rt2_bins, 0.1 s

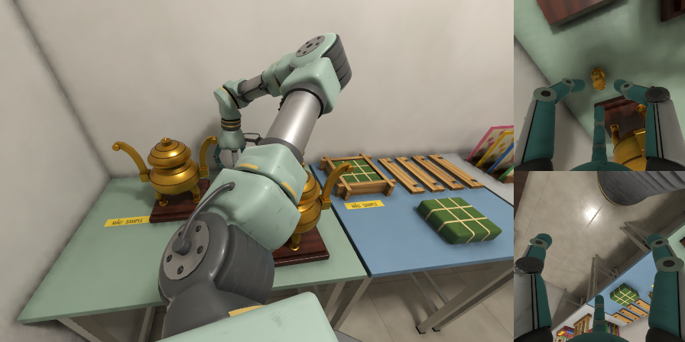R 451 -33 288, 0 0 -100, 0 100 0, 142, tips 0 -82 147, 71 41 147, -71 41 147. L 133 669 90, -5 -4 -100, 3 -100 4, 50, tips 0 33 147, 28 -16 147, -28 -16 147. Base. Head 74 37. Camera 49 86 518, 22 77 -60, 96 -28 0

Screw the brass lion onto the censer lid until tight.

0 128 128 128 128 128 128 0 128 128 128 128 128 128 128 128 128 128 128 122 128 128 128 167 128 128 128 128 128 128 128 128 128 128 128 128 128 128
